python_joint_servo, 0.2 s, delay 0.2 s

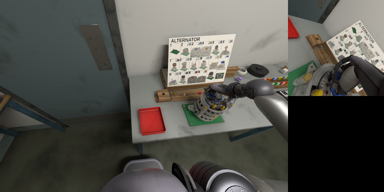R joints 104 107 83 118 -90 -60 -2, 398 -376 165, 1 0 -100, 98 22 1, 2, tips 12 29 90, 17 50 92, 6 38 53, -8 36 47. Torso joints 809. Base. Head -6 54. Camera 121 -10 612, 58 -6 -81, -10 -100 0
arm.servo_j([1.817, 1.876, 1.441, 2.063, -1.569, -1.044, -0.035])
arm.gripper.move(0.002)
arm.move_thumb(0.012, 0.029, 0.090)
arm.move_index(0.017, 0.050, 0.092)
arm.move_middle(0.006, 0.038, 0.053)
arm.move_ring(-0.008, 0.036, 0.047)
torso.move(0.809)
base.move(0.000, 0.000, 0.000)
head.move(-0.098, 0.949)

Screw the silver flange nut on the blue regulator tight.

arm.servo_j([1.816, 1.874, 1.441, 2.064, -1.571, -1.046, -0.030])
arm.gripper.move(0.009)
arm.move_thumb(0.012, 0.023, 0.090)
arm.move_index(0.015, 0.055, 0.092)
arm.move_middle(0.006, 0.037, 0.054)
arm.move_ring(-0.008, 0.035, 0.048)
